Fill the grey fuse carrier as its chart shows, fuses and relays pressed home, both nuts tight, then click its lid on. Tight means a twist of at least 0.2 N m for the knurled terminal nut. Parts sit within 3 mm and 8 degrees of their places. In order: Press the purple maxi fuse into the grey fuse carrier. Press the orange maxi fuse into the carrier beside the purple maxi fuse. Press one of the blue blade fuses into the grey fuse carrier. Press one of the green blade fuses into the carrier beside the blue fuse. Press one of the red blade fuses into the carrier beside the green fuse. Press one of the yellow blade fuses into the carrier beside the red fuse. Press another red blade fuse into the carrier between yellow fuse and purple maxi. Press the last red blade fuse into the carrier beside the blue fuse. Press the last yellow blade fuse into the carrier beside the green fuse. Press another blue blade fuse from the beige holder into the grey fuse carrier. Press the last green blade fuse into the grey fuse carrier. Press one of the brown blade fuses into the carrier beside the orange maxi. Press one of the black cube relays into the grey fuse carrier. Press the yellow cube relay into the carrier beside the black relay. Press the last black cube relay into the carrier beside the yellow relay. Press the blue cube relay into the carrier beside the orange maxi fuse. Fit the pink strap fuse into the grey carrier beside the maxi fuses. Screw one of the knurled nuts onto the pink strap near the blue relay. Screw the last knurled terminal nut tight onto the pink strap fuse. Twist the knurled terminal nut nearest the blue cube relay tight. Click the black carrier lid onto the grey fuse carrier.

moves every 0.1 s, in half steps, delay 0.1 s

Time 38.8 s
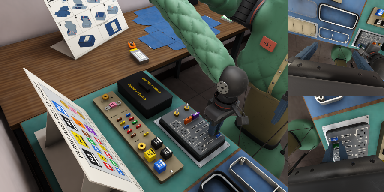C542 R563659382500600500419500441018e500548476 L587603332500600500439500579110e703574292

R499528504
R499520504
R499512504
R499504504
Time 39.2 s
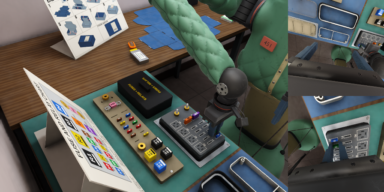C542 R563660382500600500419500441018e500549476 L587603332500600500439500579110e702574292

R499498504
R499496504
hold
hold
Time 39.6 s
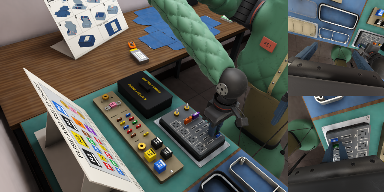C542 R563660382500600500419500441018e500549476 L586603332500600500439500579110e702574292

hold
R499496504500500500510
R499496504500500500506
hold
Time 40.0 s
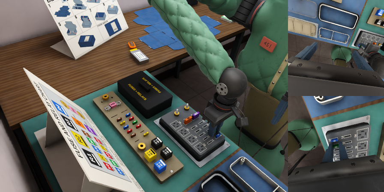C542 R563660382500600500419500441024e500549476 L586603332500600500439500579110e703574292

hold
hold
hold
R502496501
R502482501e504496495
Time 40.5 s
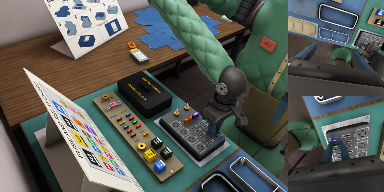C542 R562660382500600500419500441024e500549477 L586603332500600500439500579110e703574292

R495468504
R467468507
R433478512
R401488515
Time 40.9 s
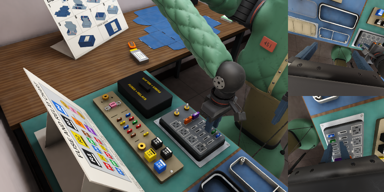C542 R558655383500600500419500441024e500546480 L587603332500600500439500579110e703574292

R380496519e470526563
R374498520e474526561
R375496518e476530555
R377498519e477534550
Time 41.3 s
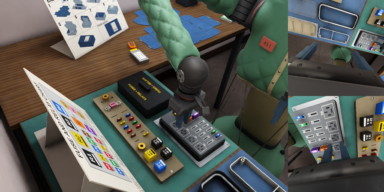C542 R532654386501600500419500441024e494550495 L586603332500600500439500579110e703574292

R378498518e480532543
R388500518e483530532
R405502516e486528522
R432516511e488528506
